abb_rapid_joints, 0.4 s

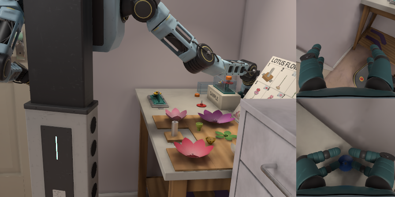R joints 13 43 22 49 40 -46 77, 466 -715 805, 52 -33 -79, -54 -84 0, 14, tips 19 -17 107, 19 13 105, -19 21 108, -19 -21 108. L joints -47 -2 20 125 67 -54 14, 315 229 807, 67 -47 -57, -57 -82 0, 112, tips 19 66 131, 19 -66 131, -19 -66 131, -19 66 131. Torso joints 734. Base. Camera -1006 -428 1218, 95 15 -29, 17 -99 4
T_ROB_R: MoveAbsJ [12.7,43.3,22.2,49.0,40.4,-45.7,77.5], vmax, fine, tool0;
T_ROB_R: g_MoveTo 14.3;
T_ROB_R: Set_thumb [18.6,-17.1,106.8];
T_ROB_R: Set_index [18.6,13.3,104.6];
T_ROB_R: Set_middle [-18.6,20.7,108.2];
T_ROB_R: Set_ring [-18.6,-20.8,108.3];
T_ROB_L: MoveAbsJ [-46.8,-2.2,20.3,124.7,67.3,-53.8,13.8], vmax, fine, tool0;
T_ROB_L: g_MoveTo 111.7;
T_ROB_L: Set_thumb [18.6,66.1,131.0];
T_ROB_L: Set_index [18.6,-66.1,131.0];
T_ROB_L: Set_middle [-18.6,-66.1,131.0];
T_ROB_L: Set_ring [-18.6,66.2,131.0];
Set_torso [734.2];
Set_base [0.0,0.0,0.0];

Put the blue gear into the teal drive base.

T_ROB_R: MoveAbsJ [10.0,44.0,23.8,54.7,39.8,-49.2,80.4], vmax, fine, tool0;
T_ROB_R: g_MoveTo 14.1;
T_ROB_R: Set_thumb [18.6,-16.4,105.7];
T_ROB_R: Set_index [18.6,12.8,104.0];
T_ROB_R: Set_middle [-18.6,13.2,104.2];
T_ROB_R: Set_ring [-18.6,-13.3,104.3];
